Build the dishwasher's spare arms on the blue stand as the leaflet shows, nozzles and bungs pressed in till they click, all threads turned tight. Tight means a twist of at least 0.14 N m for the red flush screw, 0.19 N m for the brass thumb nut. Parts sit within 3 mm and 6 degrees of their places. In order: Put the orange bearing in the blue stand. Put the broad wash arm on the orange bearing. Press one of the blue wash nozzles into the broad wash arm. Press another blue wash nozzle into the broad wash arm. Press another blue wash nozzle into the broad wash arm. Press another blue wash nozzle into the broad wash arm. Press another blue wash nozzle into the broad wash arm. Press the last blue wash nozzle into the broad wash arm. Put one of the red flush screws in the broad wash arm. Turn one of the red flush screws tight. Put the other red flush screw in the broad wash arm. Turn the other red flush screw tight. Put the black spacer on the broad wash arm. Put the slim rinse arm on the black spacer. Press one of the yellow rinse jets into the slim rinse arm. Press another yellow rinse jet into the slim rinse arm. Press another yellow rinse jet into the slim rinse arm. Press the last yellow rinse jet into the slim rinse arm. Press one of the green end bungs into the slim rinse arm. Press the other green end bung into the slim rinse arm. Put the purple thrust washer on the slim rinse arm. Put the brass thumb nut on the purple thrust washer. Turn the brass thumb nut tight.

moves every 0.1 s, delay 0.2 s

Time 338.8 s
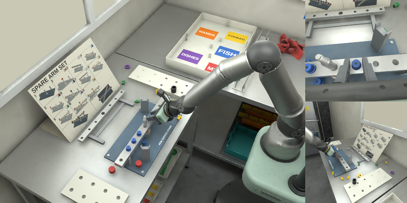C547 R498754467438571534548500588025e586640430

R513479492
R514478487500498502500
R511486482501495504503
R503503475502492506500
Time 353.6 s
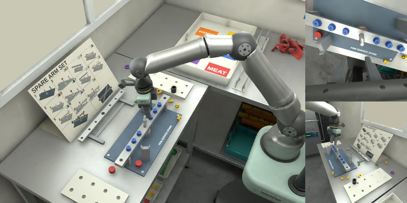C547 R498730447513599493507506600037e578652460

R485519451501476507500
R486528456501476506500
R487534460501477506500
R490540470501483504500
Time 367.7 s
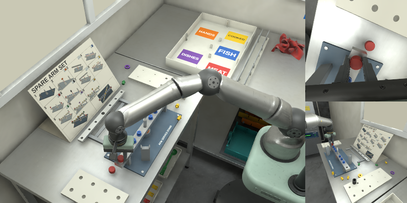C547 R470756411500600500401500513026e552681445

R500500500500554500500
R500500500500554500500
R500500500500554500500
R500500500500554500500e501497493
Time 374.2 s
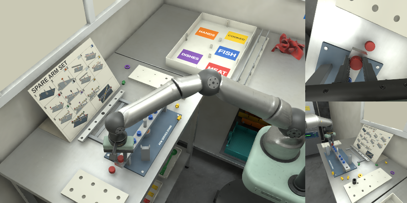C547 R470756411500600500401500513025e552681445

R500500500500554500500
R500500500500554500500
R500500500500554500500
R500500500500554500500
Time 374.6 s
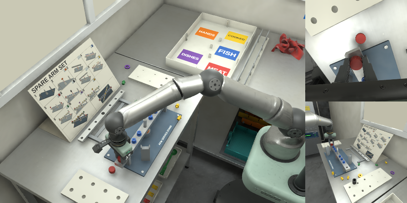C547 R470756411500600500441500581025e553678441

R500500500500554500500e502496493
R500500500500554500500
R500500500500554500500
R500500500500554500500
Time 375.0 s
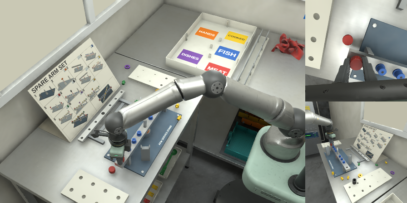C547 R470756411500600500520500598025e554676437

R500500500500554500500
R500500500500553500500
R500500500500553500500e501497492
R500500499500554500500
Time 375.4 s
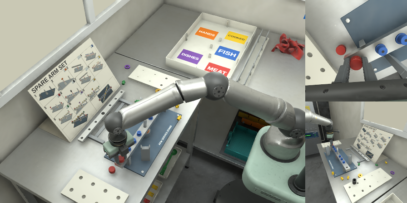C547 R470756411500600500585500552025e554674433

R500500500500551500500
R500500499500531500500
hold
R500500500500501500500
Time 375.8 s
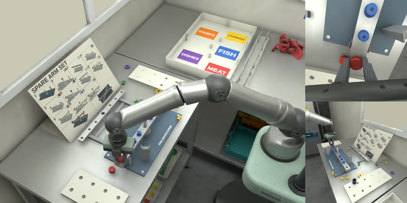C547 R470756411500600500597500475025e555673428

hold
R500500500500500500510
R500500500500500500509
hold
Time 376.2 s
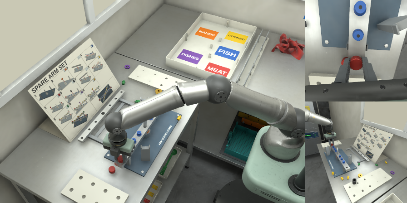C547 R470756411500600500594500466025e555673428

R500500500
R500500500500496500500
R500500500500477500500
R500500500500457500500
R500500500500449500500
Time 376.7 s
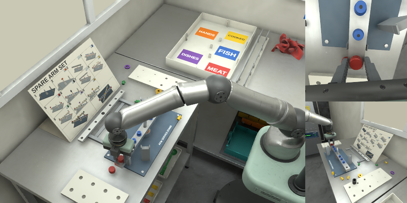C547 R470756411500600500595500468034e555673428

R500500500500447500500e498504513
R500500500500447500500
R500500501500447500500
R500500500500447500500
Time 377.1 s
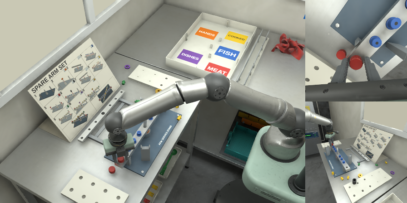C547 R470756411500600500592500539034e554674432

R500500500500447500500
R500500500500447500500
R500500500500446500500e498507512
R500500500500447500500
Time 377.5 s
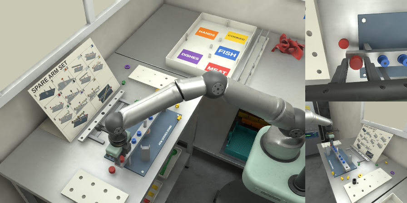C547 R470756411500600500535500594034e554675436

R500500500500447500500
R500500500500447500500
R500501500500447500500
R500500500500447500500
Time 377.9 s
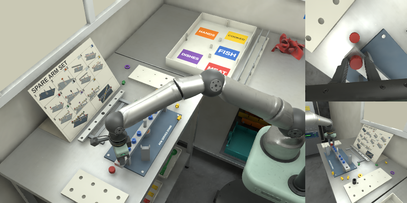C547 R470756411500600500456500590034e553678441

R500500500500447500500e498508509
R500500500500446500500
R500500500500446500500
R500500499500447500500
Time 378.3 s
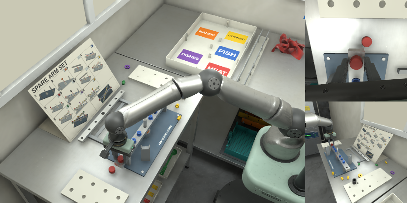C547 R470756411500600500402500519034e552682445

R500501500500447500500e498508508
R500500501500447500500
R500500500500451501500
R500500499500469501500
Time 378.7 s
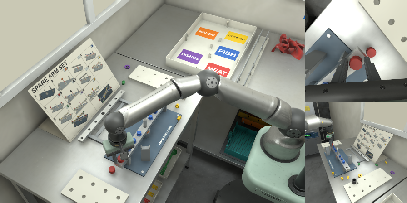C547 R470756411500600500413500450034e551684447

hold
hold
R500500501500500500486
hold
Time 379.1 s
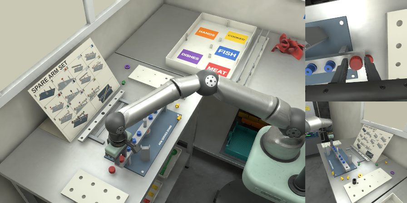C547 R470756411500600500446500416034e551685449

R500500500
hold
R500500500500504500500
R500500500500522500492
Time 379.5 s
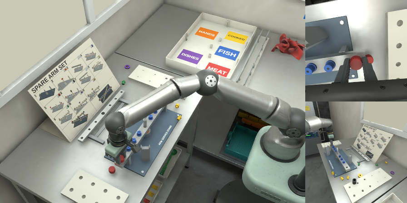C547 R470756411500600500446500416026e551685449

R500500500500542500500e501496496
R500500500500550500500
R500500500500551500500
R500500500500552500500
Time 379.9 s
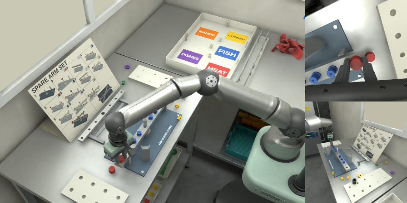C547 R470756411500600500421500438026e551684448

R500500500500552500500e501495494
R500500500500552500500
R500500500500552500500
R500500500500552500500
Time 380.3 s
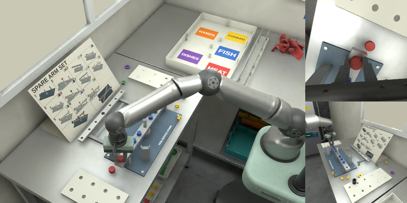C547 R470756411500600500401500512026e552681445

R500500500500552500500
R500500500500551500500
R500500500500551500500e501496494
R500500500500552500500
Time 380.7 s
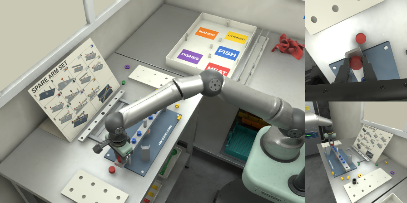C547 R470756411500600500439500579026e553679441

R500500500500552500500
R500500499500552500500
R500500500500552500500
R500500500500552500500
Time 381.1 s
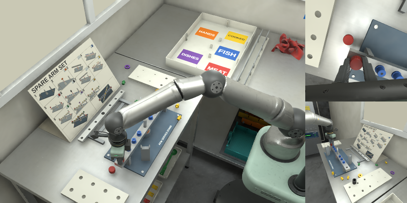C547 R470756411500600500514500599026e553677438

R500500500500551500500e502496493
R500500500500551500500
R500500500500551500500
R500500499500545500500
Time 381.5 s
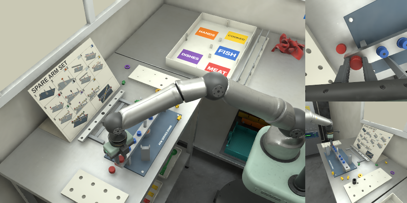C547 R470756411500600500580500560026e554675434

R500500499500538500500
R500500500500535500500
R500500501500533500500
R501500501500522500500
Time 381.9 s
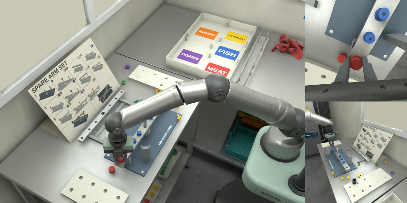C547 R470756411500600500600500497026e555673430

hold
hold
hold
R500500500501501500510
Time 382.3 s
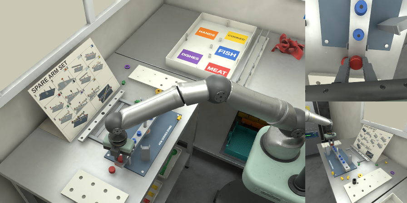C547 R470756411500600500594500467026e555673428

R500500500501501500509
R500500500500501500500
hold
R500493500
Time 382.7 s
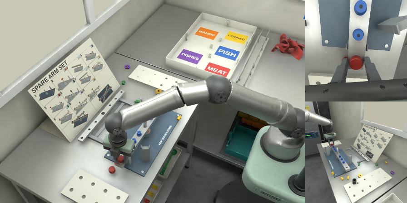C547 R470756411500600500594500467035e555673427

R499480499
R496474499500497500500
R494478498500491500500
R492487497500480500503e495509503
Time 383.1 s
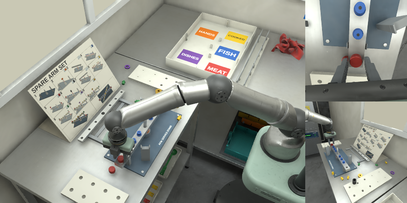C547 R470752411500600500594500466035e556671427

R492492497500468500500
R492497498500459500500
R493499496500453500500
R493501497500450500500
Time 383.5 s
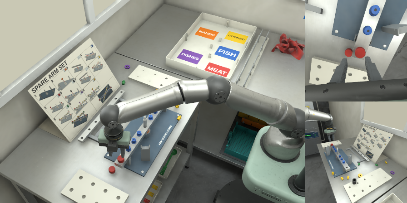C547 R466745410500600500600500496038e554674428

R494503498500449500500
R496505498500450500500
R498506498500450500500
R499508499500453500500
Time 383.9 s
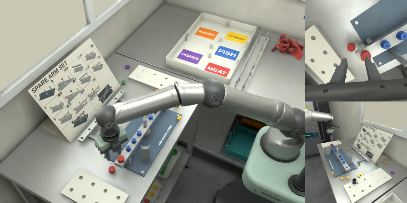C547 R463746408500600500570500572038e551681429

R498508499500458500500
R496512499500468500500
R494520498500482500500
R493527498500492500500
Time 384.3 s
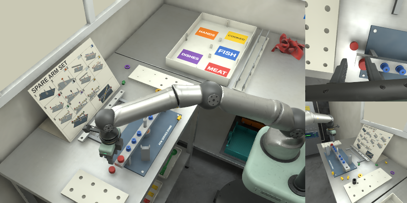C547 R463749408500600500516500599038e550683430

R494529499
R497522499
R499510499
hold
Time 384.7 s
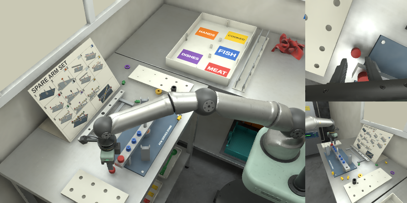C547 R460759407500600500498500600038e547691429

hold
R500511500
R500521500e497509504
R500521500e497509504
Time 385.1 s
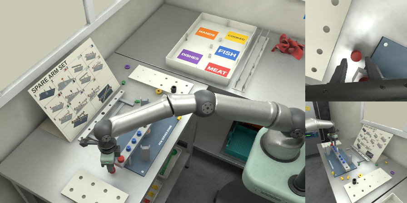C547 R460762407500600500498500600038e547692429

R499514500e498507501
R500508500
R500504501
R500500501
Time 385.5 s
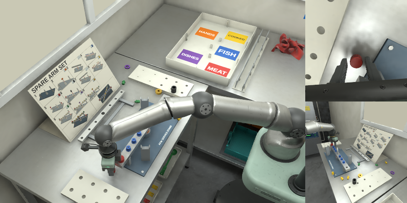C547 R460770407500600500498500600038e546695430

R500500500500500500463
hold
hold
hold
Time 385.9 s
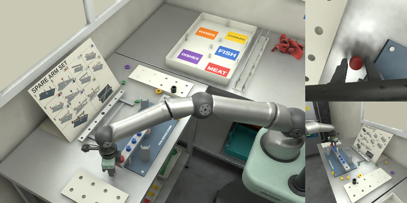C547 R460771407500600500498500600026e546696430

R500499500
R500496498
R500491496
R500485493
R500480492
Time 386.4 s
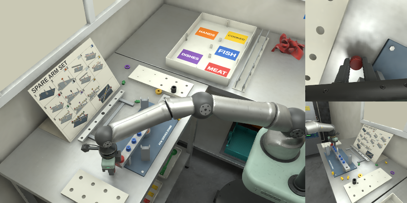C547 R460770407500600500498500600025e546695430

R500475494
R501470498
R506462501
R510457503500499500500
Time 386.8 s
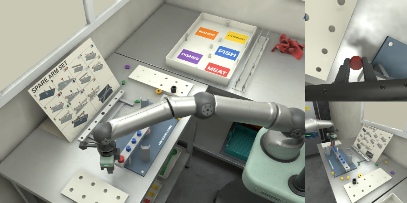C547 R460760404500600500498500600025e546693427

R511460511500496500500
R511467519500491500500
R514472532500483500500
R519474542500476499500e519471535
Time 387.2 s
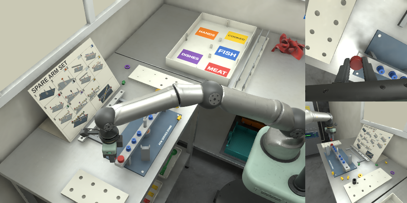C547 R464743407500600500494500600025e551682430

R524476547500473499500e524469540
R528478548500472500500e529468539
R530482548500472500500e531471537
R530488550500472500500
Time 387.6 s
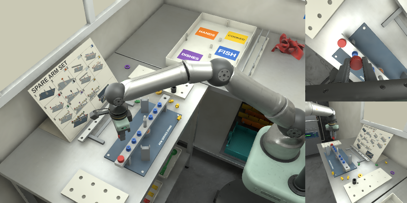C547 R473731426500600500458500591025e559668444

R531496551500472499500
R531502551500473499500
R530508550500473500500
R530512549500472500500
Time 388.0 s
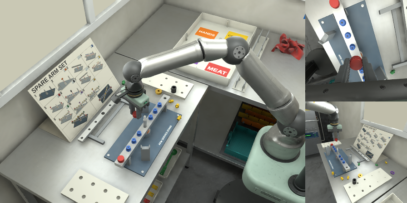C547 R486728448500600500424500565025e573657460

R530517549500472500500e527497531
R529520548500472500500e526501532
R529523547500473500500e524504530
R528525545501473500500e522506528
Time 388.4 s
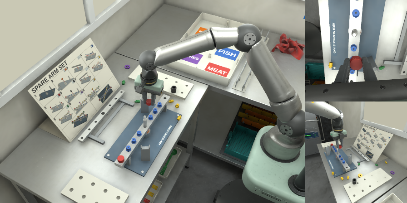C547 R500734470500600500404500528025e586653473

R526526543501474500500
R524525540500476500500
R519521532500481500500
R514516523500487500500
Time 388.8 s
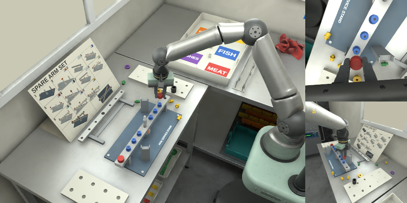C547 R512745490500600500401500488025e596655486

R508508512
hold
hold
hold
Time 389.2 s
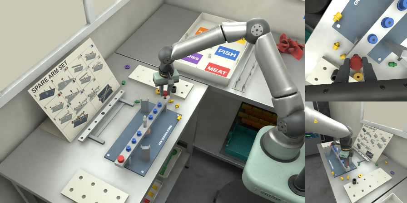C547 R517750498500600500404500472025e601658493

R500506499
R500511499501499500500
R500510499
R500507499500500500500
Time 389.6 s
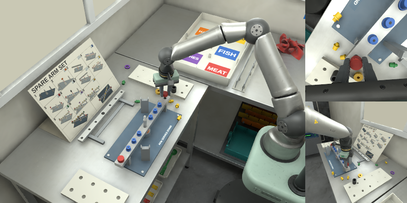C547 R517753498500600500404500472025e600659493

R500505500
R500504500500504500504
R500502500500522500500
R500500500500542500500
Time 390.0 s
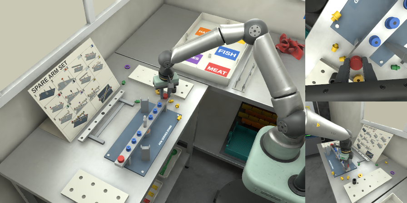C547 R517755498500600500404500473025e600660493

R500500500500551500500e495491487
R500500500500552500500
R500500500500552500500
R500500500501552500500
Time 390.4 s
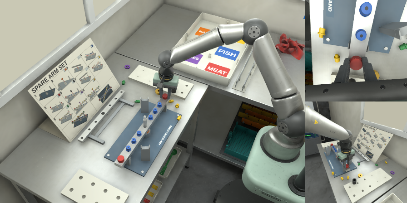C547 R517755498500600500406500534026e598657489

R500500500501552500500
R500500500501551500500
R500501500500552500500
R500501500500552500500e493496488
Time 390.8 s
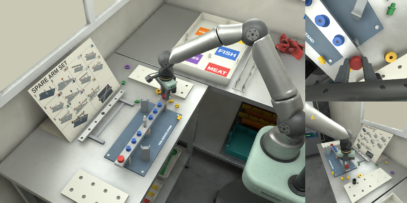C547 R517755498500600500459500591026e595653482

R500500500501552500500
R500500500501552500500
R500500500501552500500
R500501500500552500500
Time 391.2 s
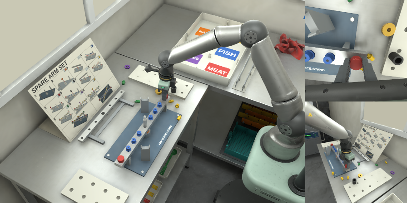C547 R517755498500600500536500593026e592651476

R500501500500552500500
R500500500501552500500e493498489
R500500500500552500500
R500501500500552500500
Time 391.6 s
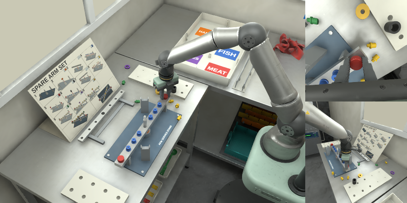C547 R517755498500600500592500539026e588649469

R500500500500552499500
R500500500500552500500
R500501500500552500500
R501501500500552500500
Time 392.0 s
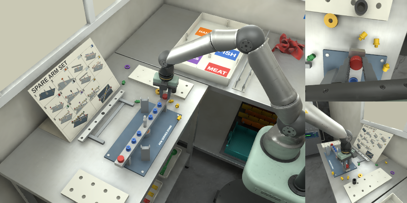C547 R517755498500600500592500462026e586648464

R500500500500552500500
R500500500500548500500
R500500500500529500500
R500500500500510500500
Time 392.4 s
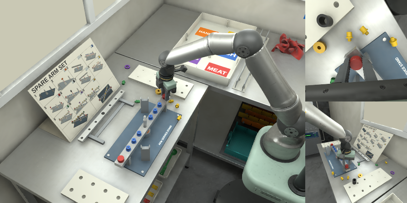C547 R517756498500600500538500407026e582648458

hold
hold
R500500500499500500510
R500500500500500500509
R500500500500500500500
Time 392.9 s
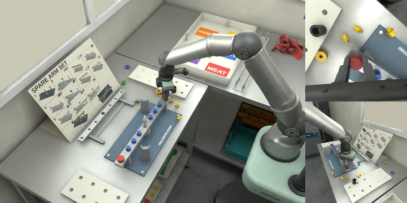C547 R517756498500600500521500402026e581648455

hold
hold
hold
R500500500500496500500
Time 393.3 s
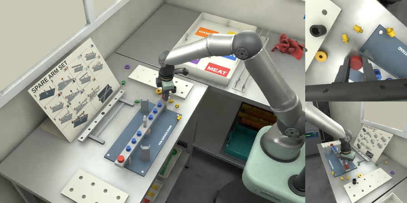C547 R517756498500600500521500402026e581648456

R500500500500478500500
R500500500500458499500e507499513
R500499500500449500500
R500500500500448500500
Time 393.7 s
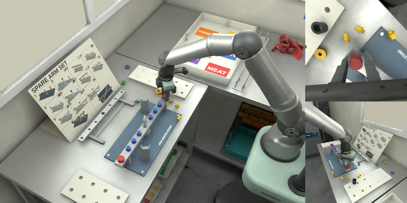C547 R517756498500600500535500406035e581648457

R500500500500448500500
R499500500500448500500
R500500500500448500500
R500500500500448500500
